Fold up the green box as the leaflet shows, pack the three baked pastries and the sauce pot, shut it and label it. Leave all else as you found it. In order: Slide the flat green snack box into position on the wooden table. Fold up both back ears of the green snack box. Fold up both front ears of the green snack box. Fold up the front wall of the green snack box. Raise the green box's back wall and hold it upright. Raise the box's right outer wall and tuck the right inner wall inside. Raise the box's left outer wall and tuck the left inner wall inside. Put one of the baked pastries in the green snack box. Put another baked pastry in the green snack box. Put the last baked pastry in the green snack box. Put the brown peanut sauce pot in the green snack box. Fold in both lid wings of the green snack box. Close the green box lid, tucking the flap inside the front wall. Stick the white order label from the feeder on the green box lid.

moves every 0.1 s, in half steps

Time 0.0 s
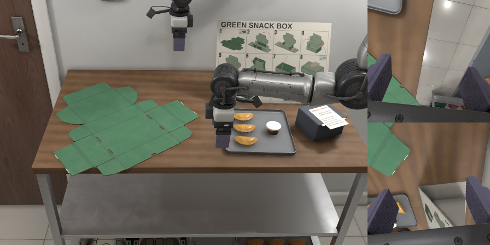C537 R500671595500600500498500600094e576616622 L531691490500600500502500400094e610634473

R500500500500500500460 L500500500500500500460
R507502496500500500460 L506500498500500500460
R517506488500500500460 L516502497500500500460
R539514472 L538504494500500500460
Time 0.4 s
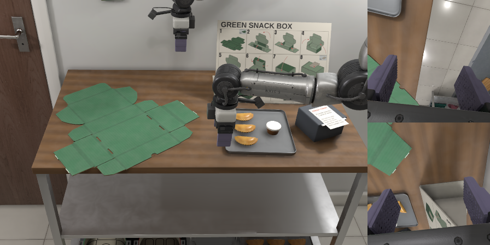C537 R502672593500600500498500600084e578617622 L533691490500600500502500400076e612635473

R563522454500500500460 L558504489500500500460
R581528439500500500460 L579506484500500500460
R589532432500500500460 L592508480500500500460
R592532429500500500460 L601508479500500500460
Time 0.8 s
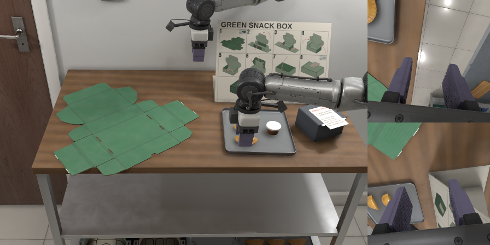C537 R519678580500600500498500600048e589623621 L550692486500600500502500400040e627636469

R596532428500500500460 L603508480500500500460
R595532430499500498460 L601508479500500500465
R595534430499500498466 L601510481
R594532428 L601508479
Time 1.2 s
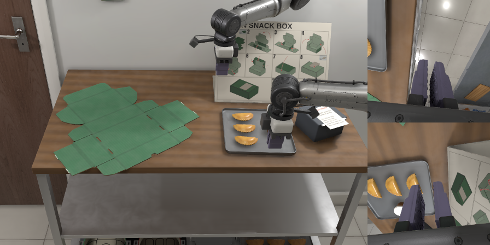C537 R537684567500600500498500600016e602629616 L569694483499600500502500400008e648633464

R594532428 L603508480
R593532431500498500500 L597508480
R589532432 L589508483
R582528437 L577506485
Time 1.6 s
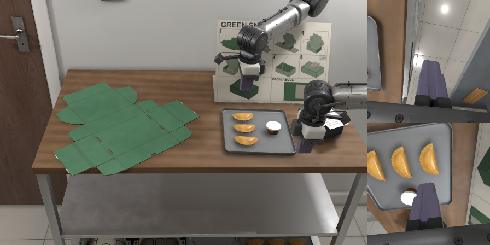C537 R559692550500600500497500600000e614633609 L592696478500600500502500400000e667626460

R572524444 L567506486
R559520457 L554504490
R547516465e523504486 L544504492
R534512476 L532502494
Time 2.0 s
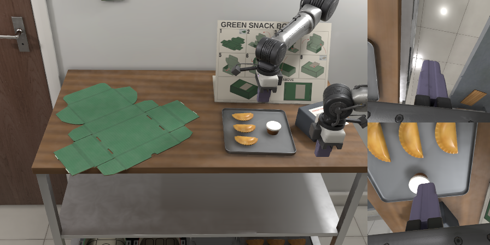C537 R571696541500600500497500600000e622635604 L603696476500600500502500400000e677621458

R520508485 L518502496
R510504492 L510500499
hold
L500500500
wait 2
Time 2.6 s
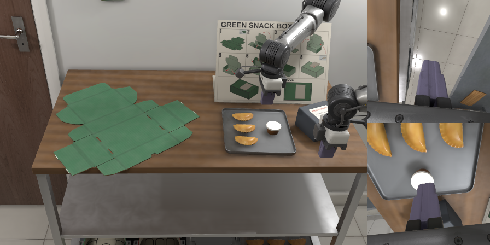C537 R573697540500600500497500600000e623635603 L605697476500600500502500400000e679619457

B501500498
B505500494
B510500488
B515500481
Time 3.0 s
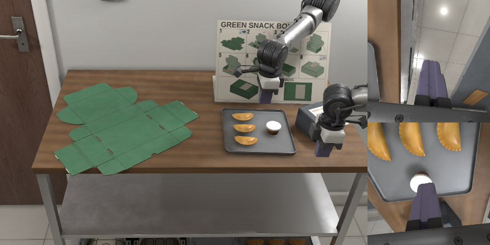C537 R571696541500600500500500600000e622635603 L601697476500600500500500400000e676619456

B520500475
B525501469
B530502464
B535503458
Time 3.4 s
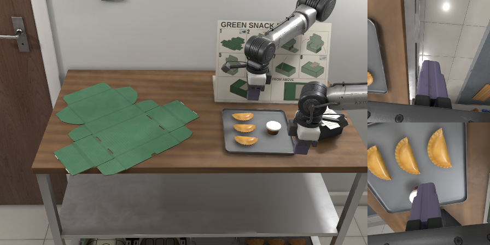C537 R561697547500600500509500600000e619635604 L585697479500600500490500400000e659619453

B540504453
B544506448
B549509444
B554512439
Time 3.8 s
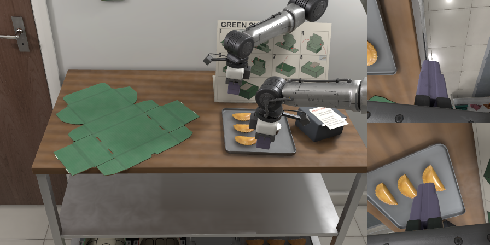C537 R545697556500600500525500597000e611635603 L558697485500600500474500403000e628619448

B558515436
B560519433
B562523430
B564527428
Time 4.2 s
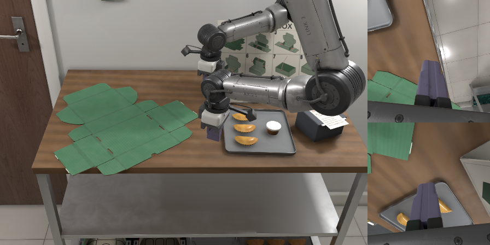C537 R524696566500600500544500590000e599635600 L522697494500600500455500410000e584619444

B564532427
B564537425
B563540425
B561543425
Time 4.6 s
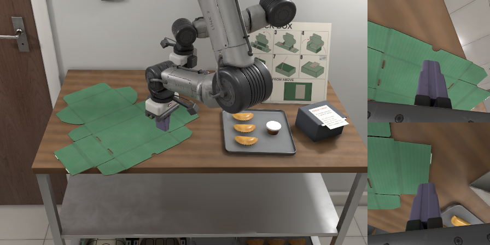C537 R501696576500600500563500578000e582635592 L484697506500600500437500423000e534619444

B557546425
B554549425
B550551427
B545552429
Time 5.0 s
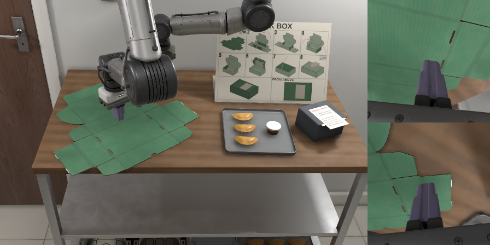C537 R482696583500600500578500562000e564635582 L449697519500600500421500438000e484619448

B540551432
B535549435
B531548438
B526546442
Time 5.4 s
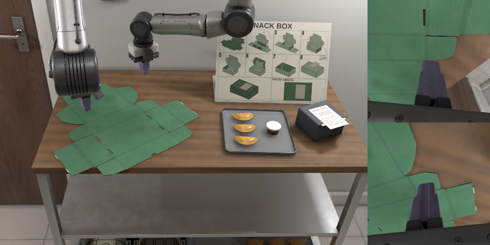C537 R467696587500600500589500546000e548635571 L423697530500600500411500455000e443619455

B521543446
B518539451
B515534456
B511530461
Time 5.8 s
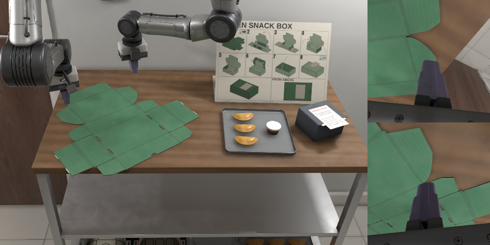C537 R458696589500600500594500533000e535635561 L407696539500600500405500468000e414619462

B508526466
B506521473
B505517479
B503512485
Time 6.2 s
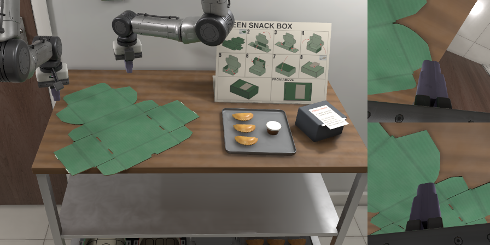C537 R454696589500600500597500526000e527635555 L399697543500600500403500475000e399619467

B501507491
R502500498
hold
hold
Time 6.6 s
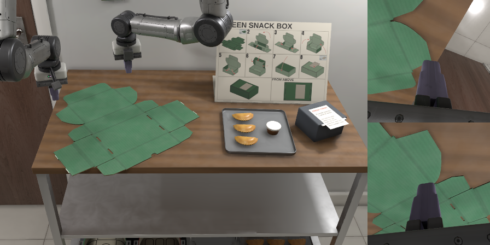C537 R454696589500600500597500525000e526635554 L398697544500600500403500476000e396619468

hold
hold
R511504491 L499504506
R526510479 L497510512
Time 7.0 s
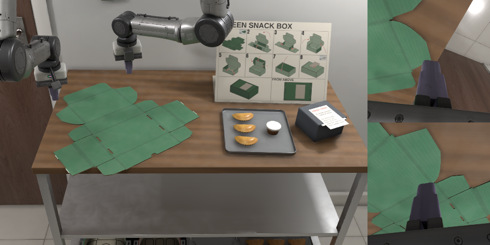C537 R455697587500600500597500525000e527635553 L398697544500600500403500476000e396619468

R552518460 L495518525
R575524444 L490526535
R590530432 L487534548
R595532428500502500500 L485540554
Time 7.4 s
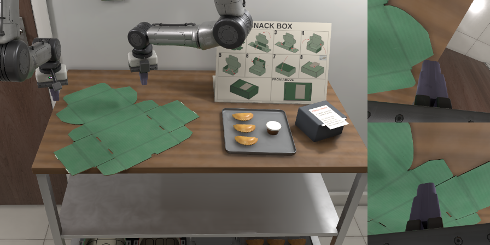C537 R469701577500600500597500525000e540632545 L396702551500600500403500476000e395624475

R599532425 L484540558500502500500
R597532426 L485538554
R597534426e575458464 L487536550
R593532428e567458469 L488532543
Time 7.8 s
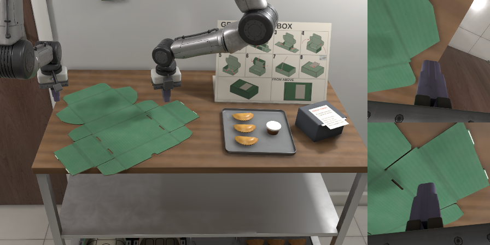C537 R492709559500600500597500524000e557624535 L392712564500600500403500477000e394630488

R588530433500502500500e557460470 L490530539
R578526438 L491530531
R571524446 L492530523
R562522453 L496530517
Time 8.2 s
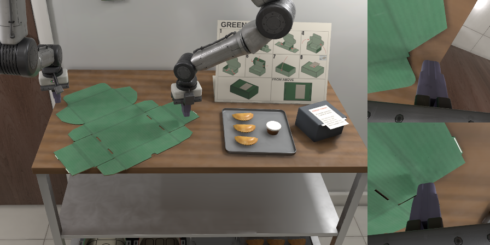C537 R509715547500600500597500523000e567616529 L391718570500600500403500477000e393633497

R547526465 L497528510
R532534475 L498526504
R517536486 L498522502
R505534493 L498518500
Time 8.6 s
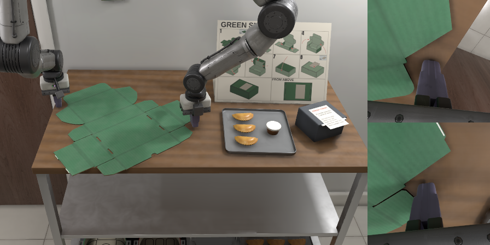C537 R514721542500600500597500523000e568615527 L390723571500600500403500477000e393634501

R502526500 L500512500
R500516500 L500508500
R500508500 L500510500
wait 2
R500504498 L503504508
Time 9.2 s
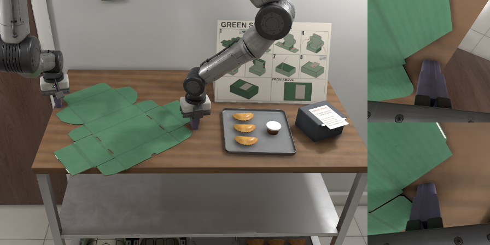C537 R514724542500600500597500523000e566616527 L390724571500600500403500477000e393634502

R499500494 L508500517
R497498488 L514498537
R494498483 L519500552
R490498481 L525500566
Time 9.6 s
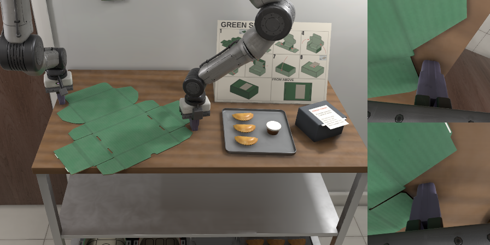C537 R514724540500600500597500523000e566616526 L393724577500600500403500477000e394635507

R486500477 L532498579
R484500478 L537500583
R479500476 L538500576
R480500478 L535500569
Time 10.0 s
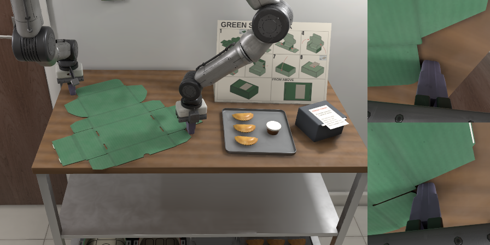C537 R510724534500600500597500523000e563616522 L400724593500600500403500477000e399636523

R480500484 L537498567
R485498491 L534500555
R483500488 L528500537
R485500490 L521500530
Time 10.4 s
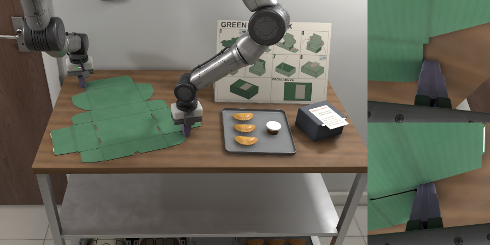C537 R507724531500600500597500523000e561617519 L407724606500600500403500477000e403635535

R487500493 L519500524
R492500497 L512500517
R496500498 L507500509
L502500504
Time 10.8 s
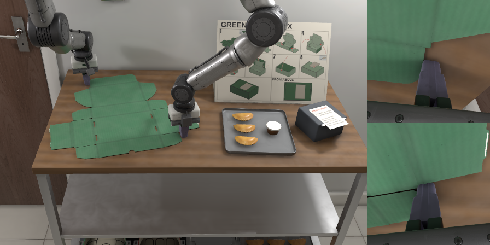C537 R505724530500600500597500523000e559618518 L410724609500600500403500477000e404634540

R498500500
Re503500508
hold
hold
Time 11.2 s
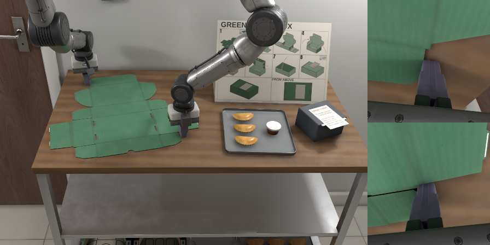C537 R505724531500600500597500523000e559618519 L410723610500600500403500477000e404634540

hold
hold
R504488502500500500536 L496486498500500500536
R506476503 L491474495
R507470511 L488468481
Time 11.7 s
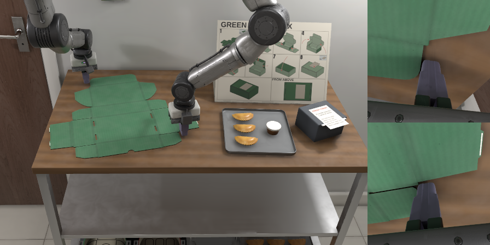C537 R505721531500600500597500523000e561616519 L409721609500600500403500477000e404634538

R504468524 L486470465
R499476546 L483478437
R493486565 L485490413
R485492588500498500500 L483494391
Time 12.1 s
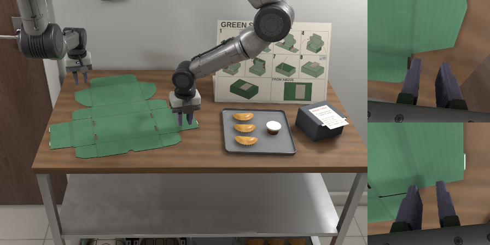C537 R505716540500600500597500523027e564616524 L406716597500600500403500477028e402636522

R482494602 L482494379498498500500
R481494609e493522567 L481494377
R482492600 L482496383500498500500
R483494590 L483496393
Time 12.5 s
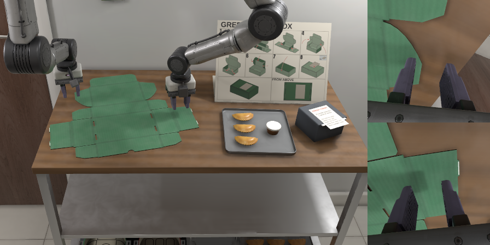C537 R501714562500600500597500524036e563621537 L402714572500600500403500476036e400633498

R485496572500498500500 L487496409
R490496559 L488496427
R493496549 L492498445
R495498533 L494498462
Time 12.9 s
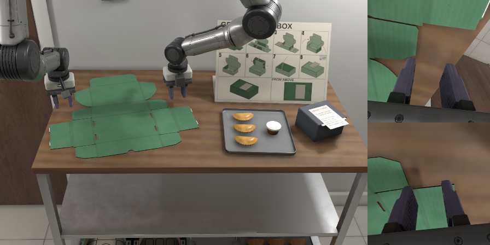C537 R499713575500600500597500525036e560623544 L400713555500600500403500476036e398628483

R496498519 L496500478
R499500508 L499500490
hold
hold
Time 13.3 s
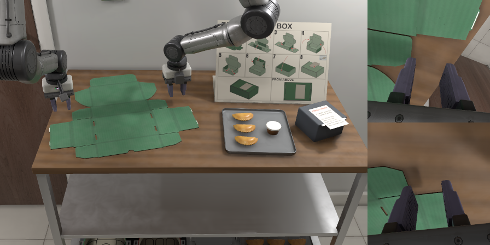C537 R499713578500600500597500525036e560623546 L399713552500600500403500476036e398627481

hold
R500512498 L500512500
R498524498 L498524498
R496534498 L498534496500498500500
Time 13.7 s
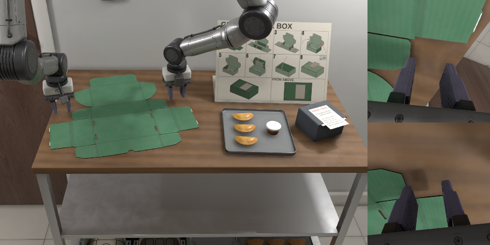C537 R498717578500600500597500525036e558624546 L399717552500600500403500475036e398628482

R498536498500500502500 L498538496
R498534496 L498534496
R498526498 L498526498
R498518500 L498518500
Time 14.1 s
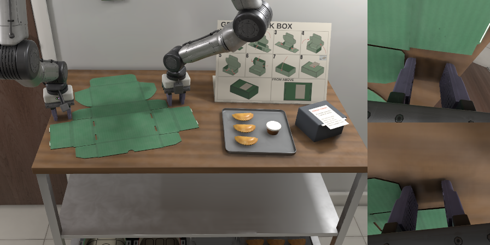C537 R498723577499600500597501525036e554626546 L398723551500600500403500475036e398629485

R500510500 L500512500
hold
hold
R492504497 L510504501
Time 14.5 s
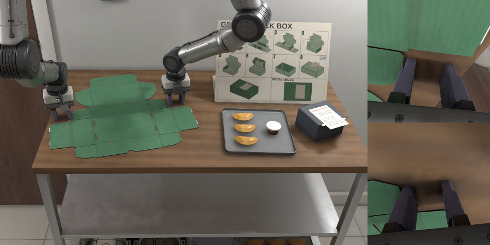C537 R498724577500600500597500525036e554627546 L398724551500600500403500475036e398629486

R483502496 L519502504
R483496494 L519496504500500500500
R492488497 L512488503
R490476497 L512478503
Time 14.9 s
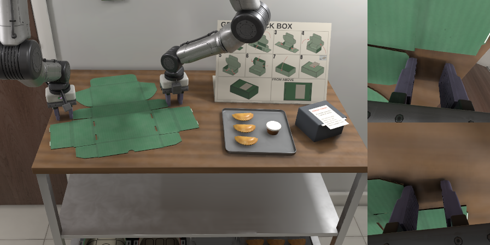C537 R496722577501600500597499525034e553627545 L400722552499600500403499475034e399629485

R485468495e512492503 L514470503
R481466494e510494501 L519466504
R481468496 L519470504
R498486498 L502488500
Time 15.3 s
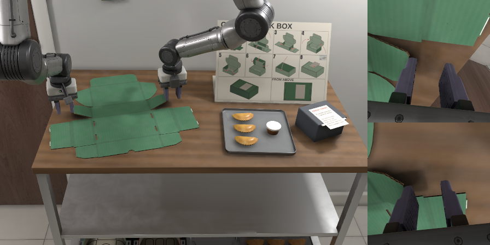C537 R494716576500600500597500525034e556626545 L402716552499600500403499475034e400628483

R517508504 L483508496
R523528506 L477526494
R515534505 L481534496
R504530502 L494530499
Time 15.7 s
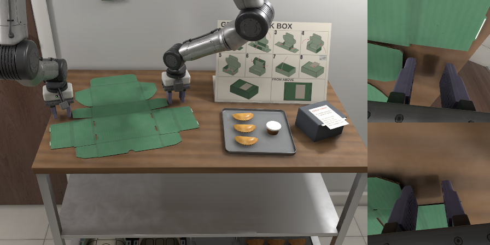C537 R498721577499600500597501525036e556626546 L398722551500600500403500475036e398628484

R500522500 L502522500
R492512497 L512512501
R483500496 L517502504
R483488496 L515488505
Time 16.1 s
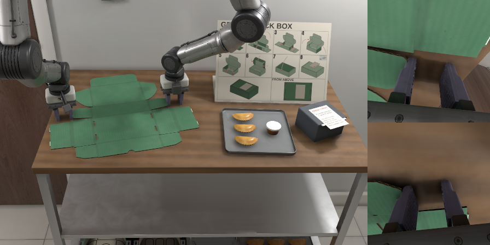C537 R496723577500600500597500525035e553627546 L400723552500600500403500475035e399629486

R485476495 L513474505
R479464494 L521464506
R471456491 L529458507
R459456488 L543456510
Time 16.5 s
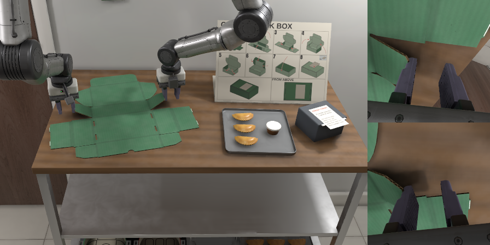C537 R492715576500600500597500525034e554626545 L403715553499600500403499475034e401628483

R446462485 L554462513
R434474483 L566476517
R430488481 L570490519
R434500483e452520499 L566502517
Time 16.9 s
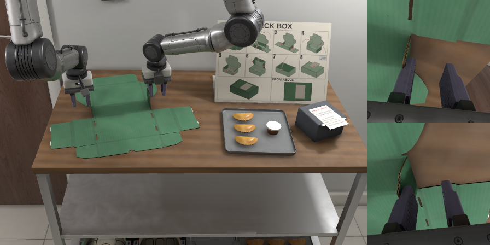C537 R479711572499600500597501525036e548629542 L417711556500600500403500475036e409628483

R444514486 L558514514
R455526489 L546526513
R463536490 L535536510
R475540495 L523540506
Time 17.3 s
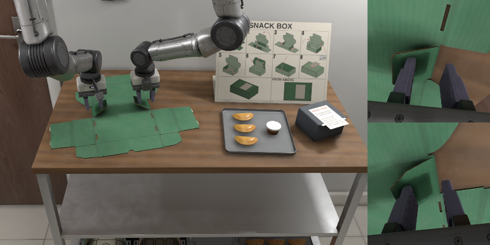C537 R470717570500600500597500525036e538632542 L426717559500600500403500475036e415629489

R488536497 L512538503
R496526498 L506526499
L500510500
R508494501 L492492497
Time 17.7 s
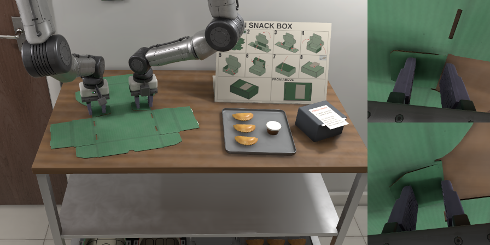C537 R469721570499600500597501525036e534633543 L427721559500600500403500475036e416630492

R519476504 L481478494
R533458507 L467458491
R543444510 L459444490
R543446512 L459446488
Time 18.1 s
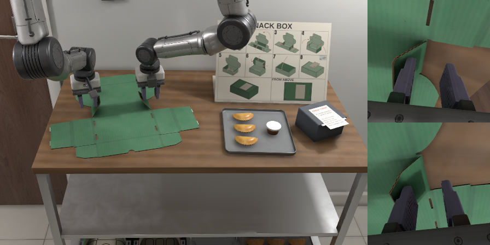C537 R475713571499600500597501525036e543631542 L421713557500600500403500475036e413628486

R537456510 L465456490
R527468507 L471468493
R523476506 L477476494
R528480499 L478478486
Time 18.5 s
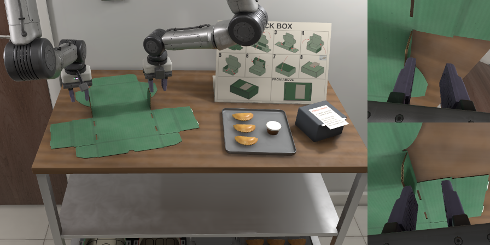C537 R482705573499600500597501525036e551628542 L414705555500600500403500475036e409626481

R533482489 L477480472e477488470
R539492466 L483494450
R542506443e540474474 L491508429
R550518416e540470462 L498518406
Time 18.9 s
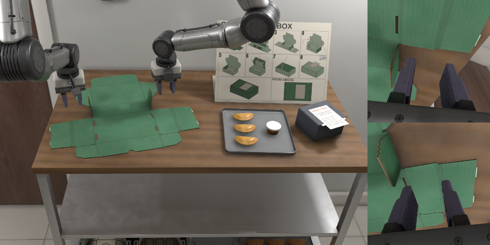C537 R491704564499600500597501525036e558623538 L411704543500600500403500475036e405622472

R556526402 L499524390
R558528396 L498526380
R556526400 L498524384
R547522413 L500522400
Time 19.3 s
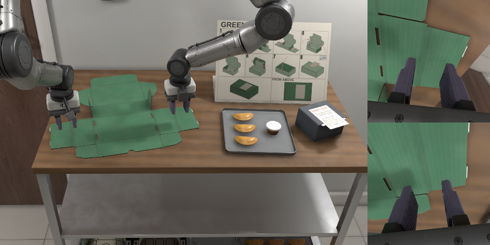C537 R502710543499600500597501525036e566616527 L411710519500600500403500475036e404612458

R542520423 L501520413
R536516438 L501516430
R527512453e510486485 L500512446
R517508470 L498508464
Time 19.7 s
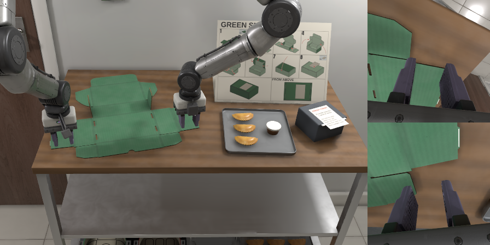C537 R510713530499600500597500525036e569612520 L411713505500600500403500475036e403605452

R510504483 L500504480
R505502491 L499502490
hold
hold
L500500502
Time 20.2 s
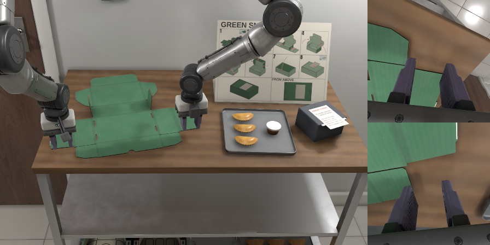C537 R510713529499600500597501525036e569611520 L411713503500600500403500475036e403604451

hold
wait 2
L502500502
hold
hold
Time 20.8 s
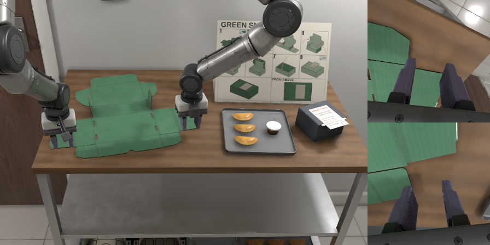C537 R510713529499600500597501525036e569611520 L411713503500600500403500475036e403605451

hold
R500512500 L500512498
R500524498 L500524498
R500534498 L500534500
